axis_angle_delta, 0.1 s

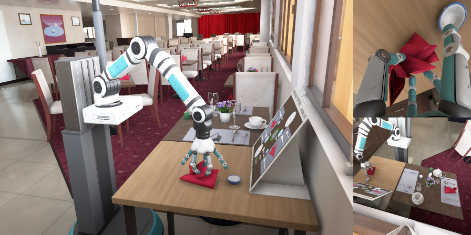R 622 -224 72, 0 -1 -100, 1 -100 1, 53, tips 0 -37 146, 96 -31 142, 22 30 146, -17 24 146, -100 -33 140. Base. Camera 845 -1311 659, -28 91 -30, 96 28 -4

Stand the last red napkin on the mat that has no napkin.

position: 0.0 0.0 1.1; gripper: 3.8; thumb: 0.0 0.9 -0.3; index: -0.3 0.1 0.2; middle: -0.4 -0.6 -0.2; ring: 0.3 -0.5 -0.2; little: 0.0 0.0 0.0
base: 0.0 0.0 0.0
